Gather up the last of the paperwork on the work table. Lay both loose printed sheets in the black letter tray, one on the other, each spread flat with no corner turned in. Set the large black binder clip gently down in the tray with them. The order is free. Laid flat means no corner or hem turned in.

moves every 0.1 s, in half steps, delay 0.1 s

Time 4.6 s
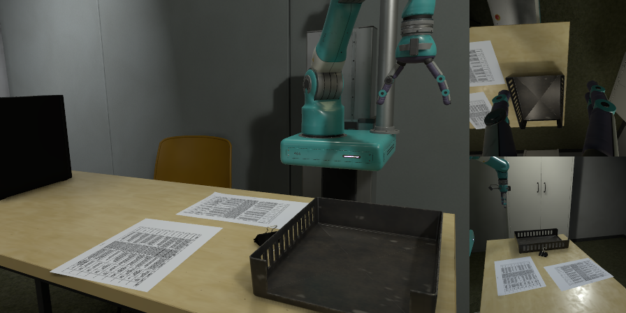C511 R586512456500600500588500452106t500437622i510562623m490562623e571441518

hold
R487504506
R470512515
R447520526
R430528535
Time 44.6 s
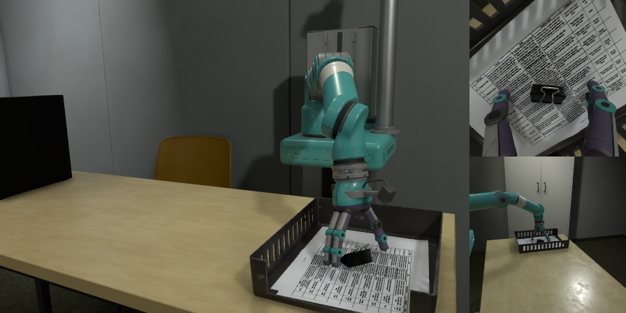C511 R545574411507598481413497450106t500436622i510562623m490563623e550497484

R499432509
R500422512
R501420514
R502422515
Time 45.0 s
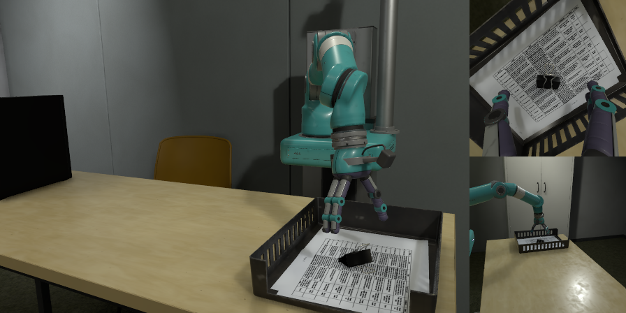C511 R545559413507598480413497450106t500436622i510562623m490563623e550485486

R502430513
R502440513
R501452510
R500464507
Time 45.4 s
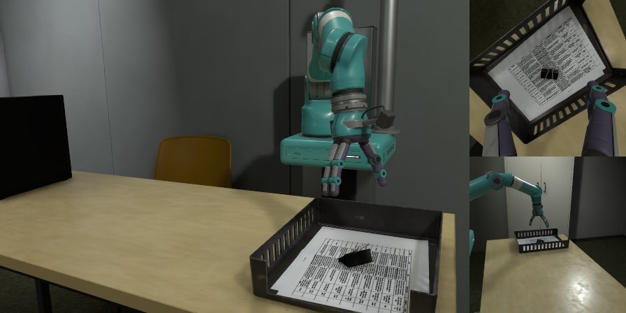C511 R546544416507598480413497450106t500436622i510562623m490563623e551474490

R501478505
R501490503
hold
hold
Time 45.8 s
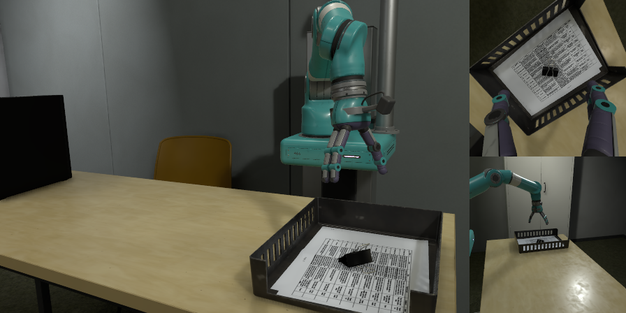C511 R546540417507598480413497450106t500436622i510562623m490563623e551470491

hold
hold
hold
hold
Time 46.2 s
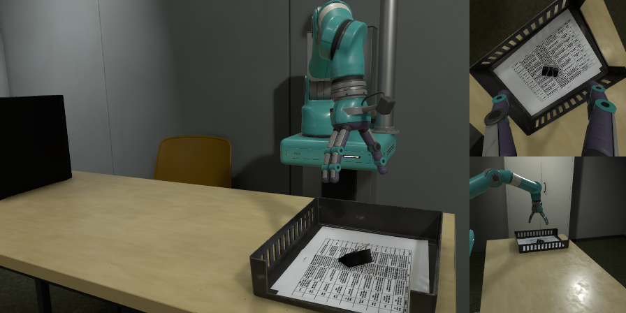C511 R546540417507598481413497450106t500436622i510562623m490563623e551470491

hold
hold
hold
hold
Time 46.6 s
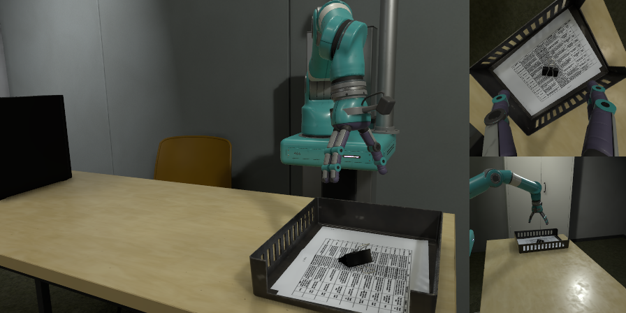C511 R546540417507598481413497450106t500436622i510562623m490563623e551470491

done
